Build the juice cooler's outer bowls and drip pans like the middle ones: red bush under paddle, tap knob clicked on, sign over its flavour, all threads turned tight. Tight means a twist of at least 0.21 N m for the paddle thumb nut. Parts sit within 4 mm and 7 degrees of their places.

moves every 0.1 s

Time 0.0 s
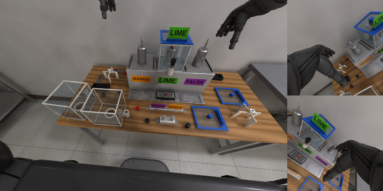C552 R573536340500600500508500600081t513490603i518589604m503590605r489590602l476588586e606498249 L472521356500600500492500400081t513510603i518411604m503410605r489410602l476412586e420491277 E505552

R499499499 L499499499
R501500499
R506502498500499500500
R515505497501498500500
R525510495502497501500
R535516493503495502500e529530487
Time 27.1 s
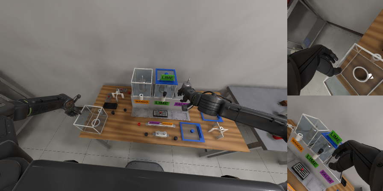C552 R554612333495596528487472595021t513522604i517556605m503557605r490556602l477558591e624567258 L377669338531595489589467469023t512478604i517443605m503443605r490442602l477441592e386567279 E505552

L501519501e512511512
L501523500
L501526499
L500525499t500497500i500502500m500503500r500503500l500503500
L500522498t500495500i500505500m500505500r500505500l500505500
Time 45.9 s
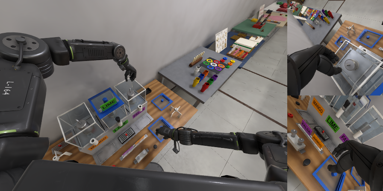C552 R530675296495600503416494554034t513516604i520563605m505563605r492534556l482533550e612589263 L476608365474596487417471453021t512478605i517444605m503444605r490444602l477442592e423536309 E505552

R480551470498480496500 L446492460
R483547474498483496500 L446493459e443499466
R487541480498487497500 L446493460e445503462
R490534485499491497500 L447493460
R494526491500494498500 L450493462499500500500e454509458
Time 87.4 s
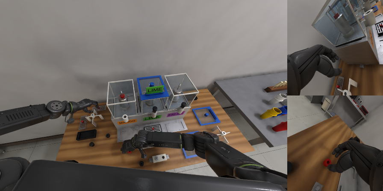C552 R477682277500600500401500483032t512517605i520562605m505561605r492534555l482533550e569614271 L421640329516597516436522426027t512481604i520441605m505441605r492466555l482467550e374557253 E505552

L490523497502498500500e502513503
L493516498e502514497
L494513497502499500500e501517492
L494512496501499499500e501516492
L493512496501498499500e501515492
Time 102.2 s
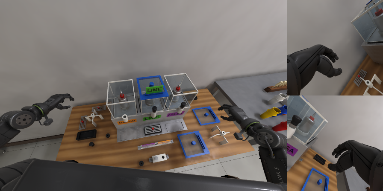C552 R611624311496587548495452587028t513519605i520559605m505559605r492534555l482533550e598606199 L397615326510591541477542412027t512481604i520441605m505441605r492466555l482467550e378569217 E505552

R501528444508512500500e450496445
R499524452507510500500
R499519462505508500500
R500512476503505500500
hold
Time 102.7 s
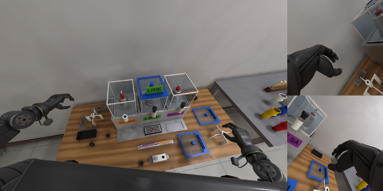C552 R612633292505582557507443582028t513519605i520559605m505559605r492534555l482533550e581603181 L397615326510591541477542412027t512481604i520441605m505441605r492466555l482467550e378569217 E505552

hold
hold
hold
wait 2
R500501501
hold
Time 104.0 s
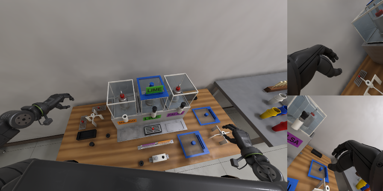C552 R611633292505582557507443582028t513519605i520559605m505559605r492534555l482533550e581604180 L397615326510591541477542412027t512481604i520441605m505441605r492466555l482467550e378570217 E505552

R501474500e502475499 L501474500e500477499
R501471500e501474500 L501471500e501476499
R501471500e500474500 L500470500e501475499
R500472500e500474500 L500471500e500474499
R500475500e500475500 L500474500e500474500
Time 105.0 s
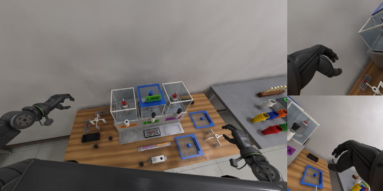C552 R611634292505582557507443582028t513519605i520559605m505559605r492534555l482533550e581603180 L397616326510591541477542412027t512481604i520441605m505441605r492466555l482467550e378569217 E505552

hold
hold
L501510501497502500500t501502500i500497500m500497500e499503505
L502522503495504501500t501503500e499508512
L504537506492506502500e499515519
L505546509491508503500e501522524
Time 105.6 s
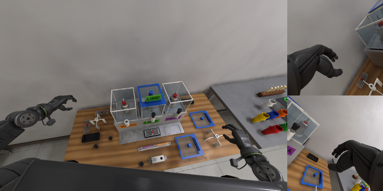C552 R611633292505582557507443582028t513519605i520559605m505559605r492534555l482533550e581603181 L397622327511593536474538411033t513483604i520438605m505438605r492466555l482467550e378572220 E505552

L507554510489509503500e499518533
L507559511489510504500
L507562511488511505500
R501500500 L506563510488511506500
L506563510488511507500
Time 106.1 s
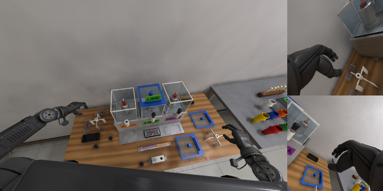C552 R611633292505582557507443582028t513519605i520559605m505559605r492534555l482533550e581603180 L400648331509598518458521411033t513484604i520438605m505438605r492466555l482467550e378580237 E505552

L507562510488511507500
L508559510490510506500
L508554509491509506500
L507547507493506505500
L505538505495505504500
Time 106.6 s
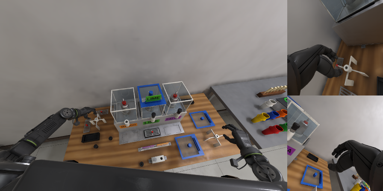C552 R611633292505582557507443582028t513519605i520559605m505559605r492534555l482533550e581603180 L402674335502600502445503417033t513484604i520438605m505438605r492466555l482467550e389597250 E505552

L503528502
L502519500
L501511499
hold
hold
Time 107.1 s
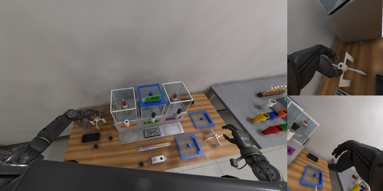C552 R611633292505582557507443582028t513519605i520559605m505559605r492534555l482533550e581603180 L403683335500600500443500418033t513484604i520438605m505438605r492466555l482467550e394603254 E505552

hold
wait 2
L499499500
L497499500
hold
hold
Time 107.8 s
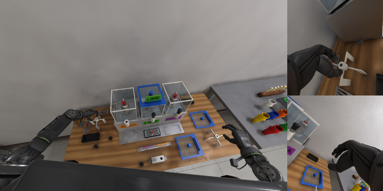C552 R611633292505582557507443582028t513519605i520559605m505559605r492534555l482533550e581603180 L402682335500600500443500418033t513484604i520438605m505438605r492466555l482467550e394603254 E505552

hold
L501503499
L502508499
L502514499500500501500
L501517500t500497500i500503500m500502500
L501515500t500495500i500505500m500504500
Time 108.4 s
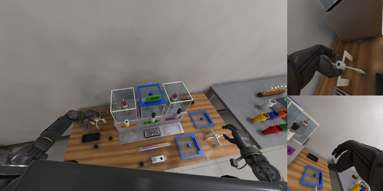C552 R611633292505582557507443582028t513519605i520559605m505559605r492534555l482533550e581603180 L403687335500600500443500418032t513483604i520438605m505438605r492466555l482467550e397605255 E505552

L500511500i500505500m500504500
Lt500496500i500505500m500504500
L500502499t500497500i500505500m500504500
Lt500497500i500505500m500504500
Lt500501500i500501500m500504500
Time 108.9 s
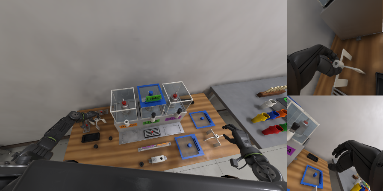C552 R611633292505582557507443582028t513519605i520559605m505559605r492534555l482533550e581603180 L403690335500600500443500418021t513478604i520445606m505445605r492466555l482467550e399606257 E505552

Lm500504500
Lt500501500m500505500
Lt500494499i500504499m500501499
Lt501488497i499507498m500501498r500500497l500500498
Lt501487497m500501498l501500498
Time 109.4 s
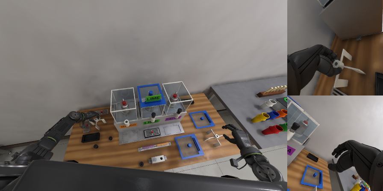C552 R611633292505582557507443582028t513519605i520559605m505559605r492534555l482533550e581603180 L403690335499600500443500418019t513478604i520447605m505447605r492466554l482467549e399606256 E505552

Lt501489498m500503499
L500499500t501490498m500504499r500500498l501499498
L500498500t501491498r500500498
L500495500r500500498l500500498
L500490500
L502481499r500500498l500500498
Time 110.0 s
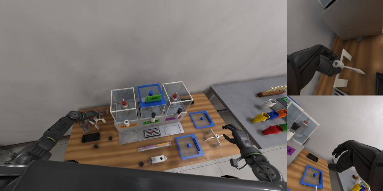C552 R611633292505582557507443582028t513519605i520559605m505559605r492534555l482533550e581603180 L402688336499600500443500418018t513478604i520446605m505447605r492466551l482466545e398606256 E505552

L504472499
L508462499
L511453500t501490497r500499498l500499499
L515444500t501488497i499507498m500505498
L517438501t501487497i499508498l500499499
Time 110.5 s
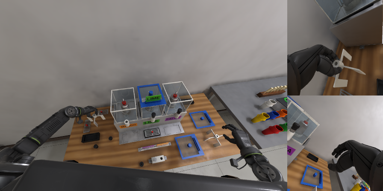C552 R611633292505582557507443582028t513519605i520559605m505559605r492534555l482533550e581603180 L407669336499600500443499418018t513477604i520446605m505447605r492465548l482465544e389597251 E505552

L520434501500499499500m500506498r500499499e474460496
L520433501t501486496e477460499
L520433501e480460501
L520433501e483461503
L520433501
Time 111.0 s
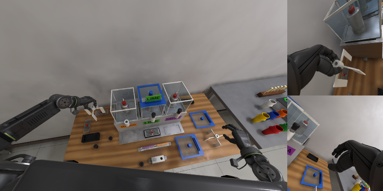C552 R611633292505582557507443582028t513519605i520559605m505559605r492534555l482533550e581603180 L415640336499600500444500417018t513477604i520447606m505447605r492464547l482465543e379579250 E505552

L520433501499499500500
L520432501
L520432501
L521434501
L523436501500499499500
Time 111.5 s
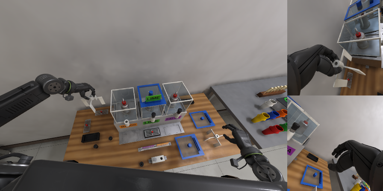C552 R611633292505582557507443582028t513519605i520559605m505559605r492534555l482533550e581603180 L424611337499600500445499417018t513477604i520447606m505447605r492464547l482465543e375566253 E505552

L530443502
L537450502
L547462504500499500500e517522538
L555472504500498500500e520514545
L562481505500498500500e523507549
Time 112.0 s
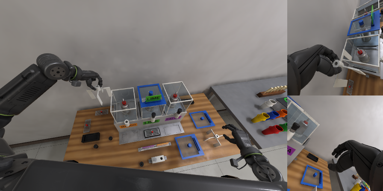C552 R611633292505582557507443582028t513519605i520559605m505559605r492534555l482533550e581603180 L442593338499600499447499415018t513477604i520447606m505447605r492464547l482465543e380572266 E505552

L565488504500498500500t502487496i498509497e527505551
L561495504500498500500e526500546
L554503503e523497538
L541513502501498499500e516495525
L528523500e509495514
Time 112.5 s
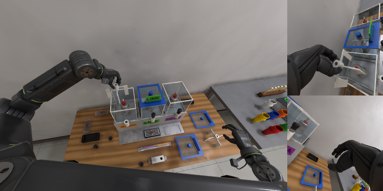C552 R611634291505582557507443582028t513519605i520559605m505559605r492534555l482533550e580603180 L466594340499600499450499414018t513477604i520447605m505447605r492464547l482465543e391572284 E505552

L515532499e502495504
L506539499e497500497
L500541499
L499540499
L499533499
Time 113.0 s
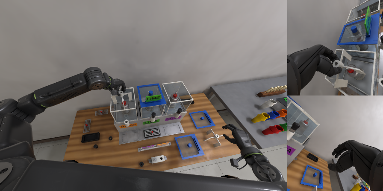C552 R611633292505582557507443582028t513519605i520559605m505559605r492534555l482533550e581602180 L468611340500600500450499414018t513477604i520447605m505447605r492464547l482465543e391573284 E505552

L500527499t502488497i499507498m500504498
L500516498t501491498i500506498m500503499
L500507498
Li499506498
Lt501490498
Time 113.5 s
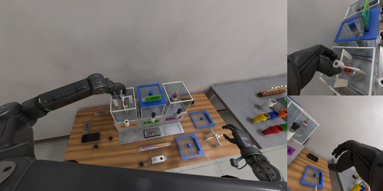C552 R611633292505582557507443582028t513519605i520559605m505559605r492534555l482533550e581603180 L468616340500600500450500414018t513478604i520447605m505447605r492464547l482465543e391576283 E505552

hold
hold
L500500500
L500501501
L500503501
L500504500
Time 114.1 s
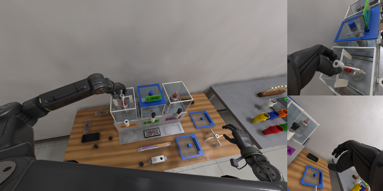C552 R611633292505582557507443582028t513519605i520559605m505559605r492534555l482533550e581603180 L468617341500600500450500414018t513478605i520447605m505447605r492464547l482465543e391576283 E505552

L500504499
L500504498
L500504498
L499504498
L499503499
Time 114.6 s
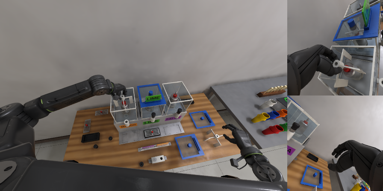C552 R611633292505582557507443582028t513519605i520559605m505559605r492534555l482533550e581603180 L468619341500600500450500414018t513478605i520447605m505447605r492464547l482465543e392577283 E505552

hold
hold
hold
L500502499
L500505499
L500509498
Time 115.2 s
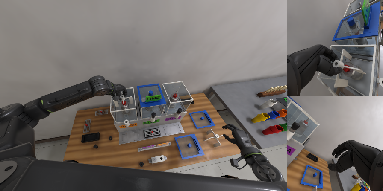C552 R611633292505582557507443582028t513519605i520559605m505559605r492534555l482533550e581603180 L468620341500600500450500414018t513478605i520447605m505447605r492464547l482465543e392578282 E505552

L500511498
L500513498
L500514499
L500513499
L500511499
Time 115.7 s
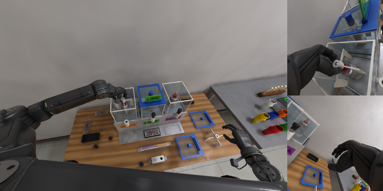C552 R611633292505582557507443582028t513519605i520559605m505559605r492534555l482533550e581603180 L468626341500600500450500414018t513478605i520447605m505447605r492464547l482465543e392580282 E505552

L500509499
L500506499
L500503499
hold
hold
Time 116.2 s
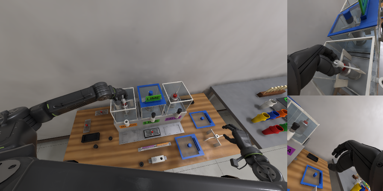C552 R611633292505582557507443582028t513519605i520559605m505559605r492534555l482533550e581603180 L468629341500600500450500414018t513478605i520447605m505447605r492464547l482465543e392581281 E505552

R504506501498502500500t500497500i500503500m500503500 Lt500495499i500503499m500502499
R508513503495505500500 L499499499t500501500i500501500m500501500
R513521505491508501500 Li500499500m500499500
R516527506489510502500 L500497499t500501500i500498500m500498500
R520532507487512503500 L500494499t500502500i500497500m500497500
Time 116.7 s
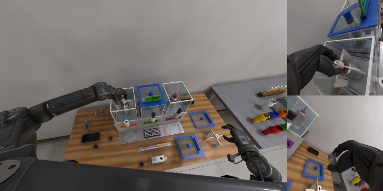C552 R616641293508588548516452586033t513516605i520562606m505562605r492534555l482533550e579608185 L468628341500600500450500414022t513480605i520445605m506445605r492464547l482465543e392581281 E505552

R522535508485513503500e478534541 L500490499t500503500i500497500m500497500
R523536509484514504500e480532545 L500483499t500503500i500496500m500496500
R523537509484514504500 L500477499t500501500r500502502l500500502
R524538509485514505500 L500474499m500497500r500501505l500501503
R524538509485514505500 L500475499t500499500r500501504l501503504
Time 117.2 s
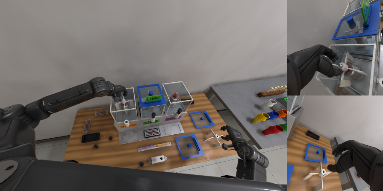C552 R626658297509596525536474589034t513516605i520562606m505562605r492534555l482533550e572620203 L468621341500600500450500414029t513482605i520440605m506440605r492466551l482466545e392578282 E505552

R524538509485514506500 L500483499l500502504
R524537509486513506500e507509543 L500491499r500500502l500500503
R522536508487512506500e507507541 Ll500500502
R519534507489511505500e502506542 Lr500500502
R514531505492508504500e499505536 Ll500500501
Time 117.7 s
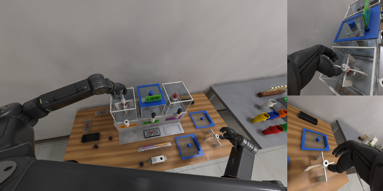C552 R635675300502600504554495584034t513516605i520562606m505562605r492534555l482533550e574625221 L468617341500600500450500414029t513481605i520440605m506440605r492466554l482467549e391577282 E505552

R510526503494506503500 Lr500500502
R506521501
R503515500
R501509499
R500504499500500500500
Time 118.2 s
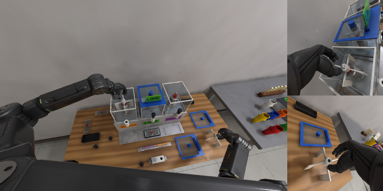C552 R638682301500600500557500582034t513516605i520562606m505562605r492534555l482533550e574625228 L468617341500600500450500414029t513481605i520440605m506440605r492466555l482467550e391577282 E505552

hold
hold
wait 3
R500498498
hold
hold
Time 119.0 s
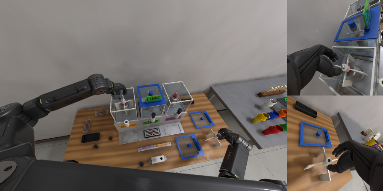C552 R638682300500600500557500582034t513516605i520562606m505562605r492534555l482533550e574625228 L468617341500600500450500414029t513481605i520440605m506440605r492466555l482467550e391577282 E505552

hold
R500503500
R500508501
R500514501
R500518500t500504500i500497500m500497500
R500516499t500506500i500495500m500495500
